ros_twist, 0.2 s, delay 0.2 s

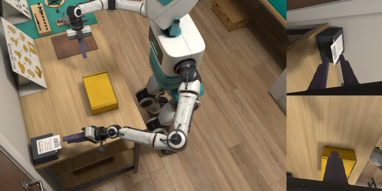R 497 -194 146, -1 42 -91, -100 -3 0, 0. L 685 276 98, 88 -26 -39, 40 0 91, 30. Base. Camera 552 903 1424, -20 -49 -85, -95 30 5

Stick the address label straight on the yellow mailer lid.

right_twist: {linear: {x: 0.000, y: 0.000, z: 0.000}, angular: {x: 0.00, y: 0.00, z: 0.00}}
right_gripper: {position: 0.000}
left_twist: {linear: {x: 0.093, y: -0.026, z: -0.040}, angular: {x: 0.00, y: 0.00, z: 0.00}}
left_gripper: {position: 0.030}
cmd_vel: {linear: {x: 0.000, y: 0.000}, angular: {z: 0.00}}
